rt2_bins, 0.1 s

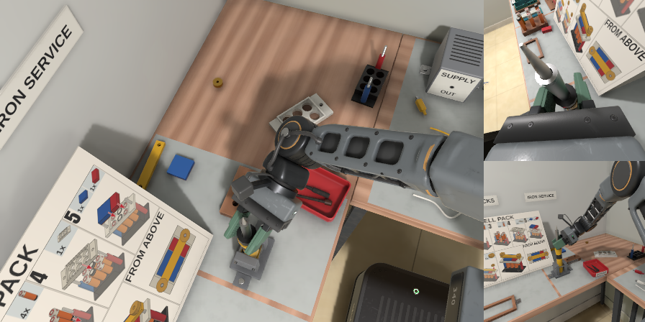R 579 12 175, 28 84 -47, 95 -32 0, 33. Camera 480 141 828, 21 -36 -91, -94 -34 -8

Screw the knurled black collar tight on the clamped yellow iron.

0 129 127 128 128 128 95 181
